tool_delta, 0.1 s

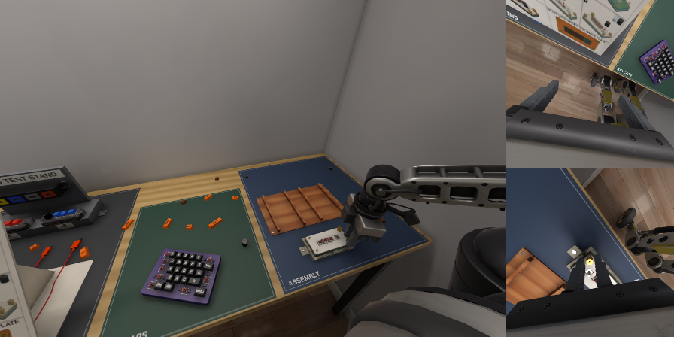R 278 442 277, 0 100 0, -18 0 -98, 19. L -398 220 -13, 0 100 0, 88 0 48, 110. Base. Head -29 36. Camera 1301, 0 58 81, 100 0 0

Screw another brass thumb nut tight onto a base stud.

R500499500500500488500 E500500
